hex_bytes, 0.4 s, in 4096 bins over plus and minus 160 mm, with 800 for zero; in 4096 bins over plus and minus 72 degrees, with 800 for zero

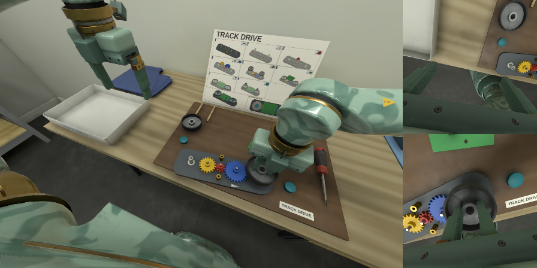R 168 344 157, 0 100 0, 90 0 -44, 25. L -187 189 299, 0 100 0, 93 0 -36, 110. Base. Camera 426, 0 78 63, 100 0 0

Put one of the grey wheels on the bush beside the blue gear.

80A8008B2800800800FEE800800800800800800000800800800
